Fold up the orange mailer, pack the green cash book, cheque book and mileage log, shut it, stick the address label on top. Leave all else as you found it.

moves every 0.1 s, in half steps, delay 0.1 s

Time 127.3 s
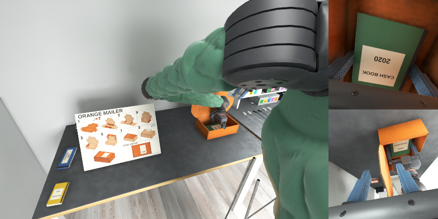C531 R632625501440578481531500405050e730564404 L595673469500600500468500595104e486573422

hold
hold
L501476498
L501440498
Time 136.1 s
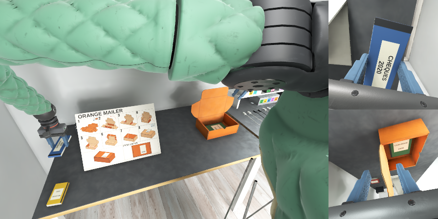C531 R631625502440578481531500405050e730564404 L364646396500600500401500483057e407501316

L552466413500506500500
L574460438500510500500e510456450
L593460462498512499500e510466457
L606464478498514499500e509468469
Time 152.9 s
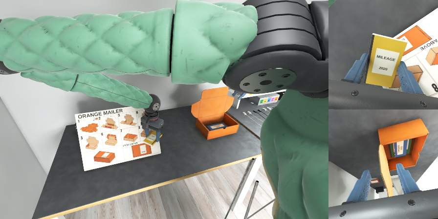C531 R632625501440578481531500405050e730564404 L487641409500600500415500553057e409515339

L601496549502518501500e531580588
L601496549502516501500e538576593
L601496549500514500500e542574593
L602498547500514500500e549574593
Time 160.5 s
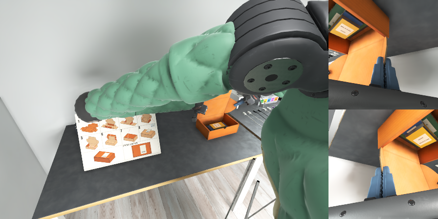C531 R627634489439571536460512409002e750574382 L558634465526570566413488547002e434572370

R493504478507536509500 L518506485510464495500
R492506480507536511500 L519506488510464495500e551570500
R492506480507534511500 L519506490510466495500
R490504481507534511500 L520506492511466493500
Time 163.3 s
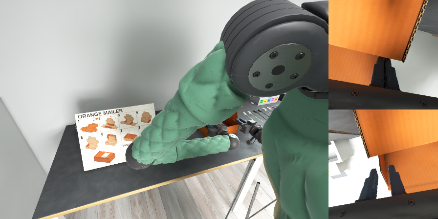C531 R626646461470511595405499470023e704639299 L571648455465508593406503465002e475620359

R505472474492478471500e659416596
R504472474490476471500
R503470474488478470500
R503470474488478470500
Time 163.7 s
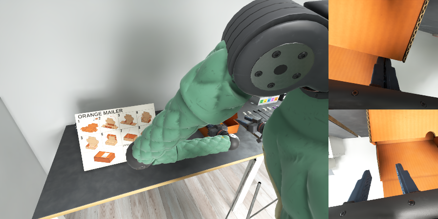C531 R627640454460523589411515456048e736623315 L571648456465508593406504465002e475620359

R503468474490476471500
R503470475490476471500
R500470477488476468500
R494468483488476468500
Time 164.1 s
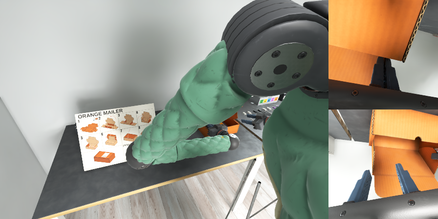C531 R628635449454539579424529441048e756603333 L571648456465508593406503465002e475620359

R486468491490478471500
R481468499490478471500
R474466505488476470500
R467464513488476468500
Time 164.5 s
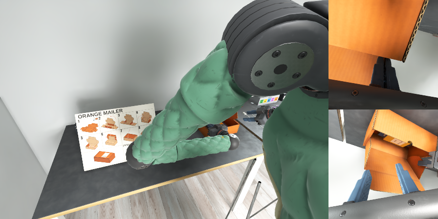C531 R626629447452555568442539428048e762586351 L571648456465508593406503465002e475620359

R464466516488478470500
R461466518490478471500
R462466516490478471500e463432604
R464468516488478470500
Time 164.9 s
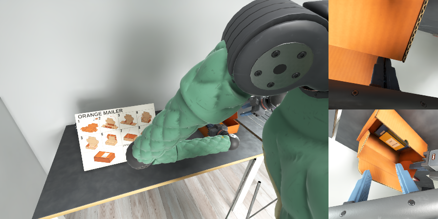C531 R619622450456571556465543417048e759572372 L571648456465508593407503465002e475620359

R461464518488476470500
R461464518490476471500
R464466516490478469500
R466470517488478468500
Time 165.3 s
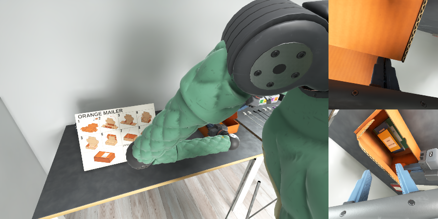C531 R612615454465583543488542410048e750559391 L571648456465508593407503465002e475620359

R466478522488478470500
R467494524490478471500
R469512527490478471500
R468520529490478471500
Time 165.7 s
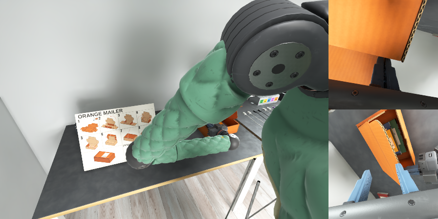C531 R604612459479593531512534407048e736548407 L571648456465508593406503465002e475620359

R472522528491480473500
R483514517496488483500
R496504505498496493500
hold
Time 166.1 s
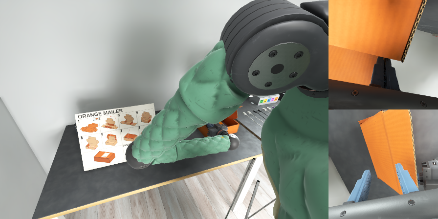C531 R598617465492597523530525408048e722543417 L571648456465508593406503465002e475620359

R503496497
hold
hold
R507514481
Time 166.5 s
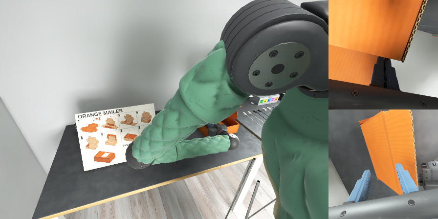C531 R598617465493597523531524408048e722543417 L571648456465508593406503465002e475620359

R514532467500498500500
R515544465
R512548473e506524489
R507556486
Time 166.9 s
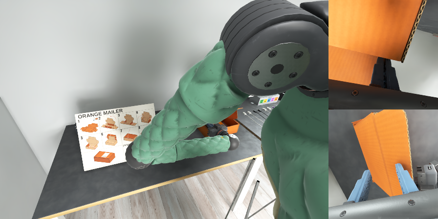C531 R600622461493597523531524408048e724547415 L571648456466508594406503465002e475620359

R502558501502500501500
R496548516507500503500
R495538519509500504500
R500514506503500499500
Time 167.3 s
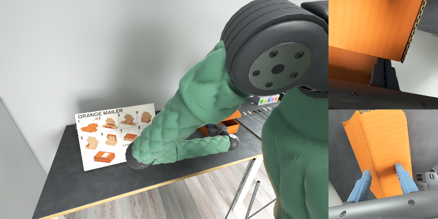C531 R600633460492597525531526409048e723552414 L571648456465508594406503465002e475620359

R506494489495500496500 L501496498499500497520
R506488489494500498500
hold
L503498497500500500500
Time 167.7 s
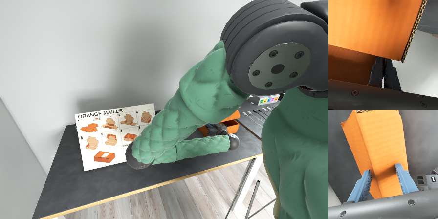C531 R600634460492597523531524408048e723552414 L571648456465508593406504465017e475620359

R501498498
hold
L503496493
L510494457
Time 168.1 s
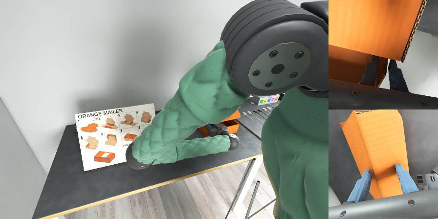C531 R600634460492597523531524408048e723552414 L571648456465509593406504465022e475620359

L512490421496500499538
L493490433483500494500e478496475
L464490465473500492500e456476488
L447492489466502489500e443464492
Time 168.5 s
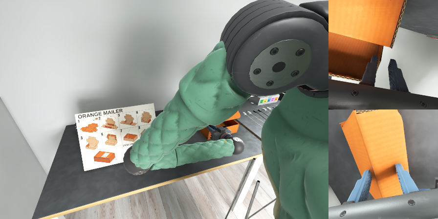C531 R601633460492597523531524408048e723552414 L572647444466514593406504465030e473620353

L443496494464502487500e441460493
L444494496464500487500e443458498
L446494501462500488540
L456496514462502488500
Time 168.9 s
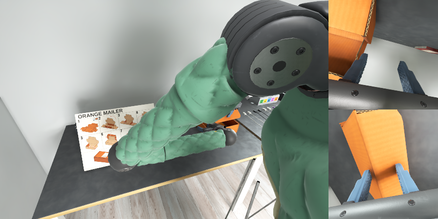C531 R600634460493597523531524408048e723552414 L560646443469540586406503465060e460612351

L465500530462502488500
L475502548464500489500
L481506563462500488500e498476551
L487506568462502488500e506478558
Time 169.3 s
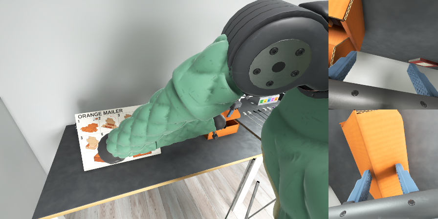C531 R600633460493597523531524408048e723552414 L552647449474565571406501465100e453604355

L487506568462502488500e511482557
L488504566463500486500e518488556
L488502566463500486500
L491504565464502487500
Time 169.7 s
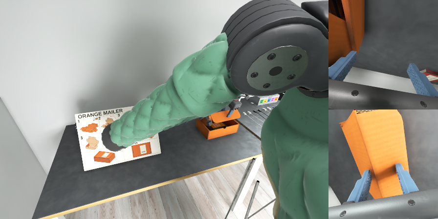C531 R600634460493597523531524408048e723552414 L549649462481583553406500466100e454600366

L498506563464502489500
L521510559462500488500
L548514554463500486500
L576522548464502487500
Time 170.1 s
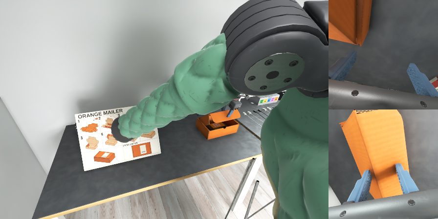C531 R600633460493597523531524408048e723552414 L548651478491596525406500466100e462600378

L593526543466502489500
L602526542466502489500e624516585
L599524539467500490500e623508578
L596522519478500492500e607510557
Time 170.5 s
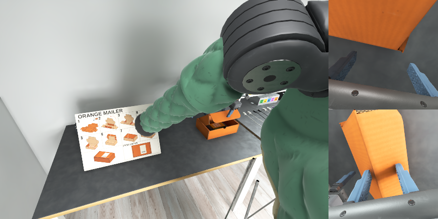C531 R600634460492597523531524408048e723552414 L567657489500600499406500467100e484604393

L586518498489500496500
L553508490496500499500
hold
hold
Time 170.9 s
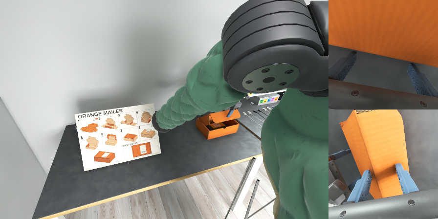C531 R600634460492597523531524408048e723552414 L584661491504599487406499467100e500607401

hold
hold
hold
L502498501
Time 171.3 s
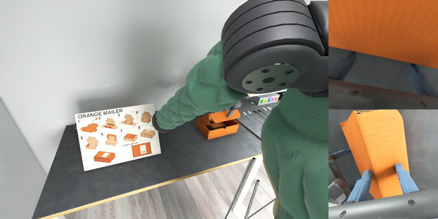C531 R600633460493597523531524408048e723552414 L584661491504599487406500467100e500607401

L500500500
hold
hold
L501496498
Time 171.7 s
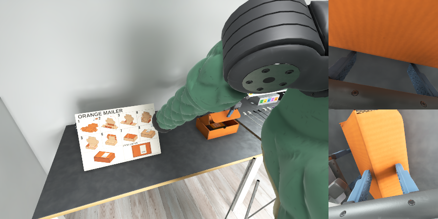C531 R600633460493597523531524408048e723552414 L583662491504599487406500467100e500607401

hold
R503504499507500503500 L502496494
R503510499519500507500 L505496487
R502520501522500508500 L506496485
R500528506518498504500
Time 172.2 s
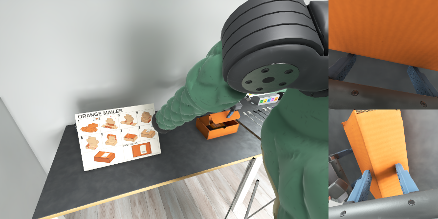C531 R601635460490595530531532410048e724553412 L584662490504599487406500467100e500607400

R499534508514500503500 L502498494
R498534506513500505500
R502534501517500506500e504530484
R505532493522500508500e510534478
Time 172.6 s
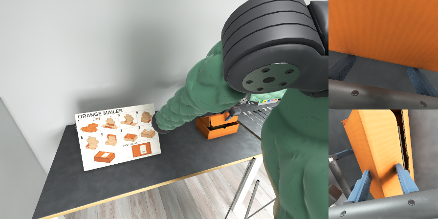C531 R600642461487591539530541414049e725559410 L584662489504599487406500467100e499607400

R506530489526500510500
R507530488531500509500
R507522486521500506500
R506514483498500499500
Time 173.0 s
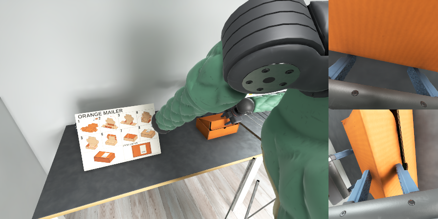C531 R601648459481581555527558423049e729567404 L584661489504599487406500467100e499608400

R507510481479500494511
R508516479470500489500
R508522478466500487518 L495490507500500500460
R507522481466500487500 L482476525502502501460
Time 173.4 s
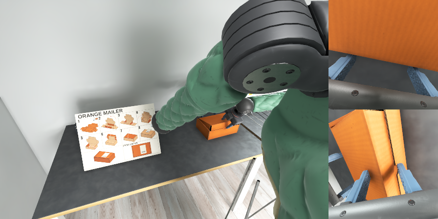C531 R602651456485588545529548417054e728566405 L584662489504599487406500467100e499608400

R506520485471500491500 L457462529505506504460
R504518489479500494500e477492517 L426452511509514510460
R503516493489502496500 L403448491512520513462
R500514496 L392446485514524514500
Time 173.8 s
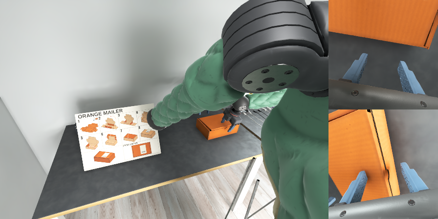C531 R603656454491596526532527409066e724563408 L572654493499600491404496474054e493603401

R500514496 L396448487514522514500
R501512496 L396446487513522516500e419452487
R503510497 L398446488513522516500e420448485
L400448488511522515500
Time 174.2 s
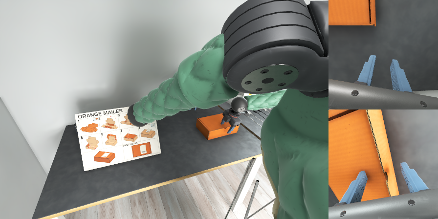C531 R603658453492596525531527409067e723564408 L552644491489599502401489488030e473594396

R503492499498498499493 L395446489511522515500
R503462499 L400448488511522515500
R512440509496500499482 L398446487513522516500
R530444524493500497500 L399446486514522514500
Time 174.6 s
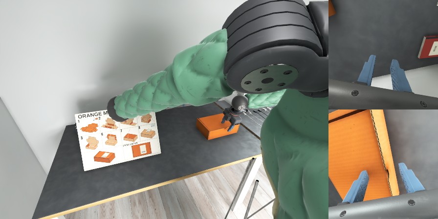C531 R603655453492597525532526409060e724563409 L530634489479597514402479503030e454582389

R549462540487500495500 L400446486514522514500
R561472553485500494500 L398446487515522516500e431430457
R566478557483500494500 L400452488515522518500
R569478562483500494500 L397456489515524518500
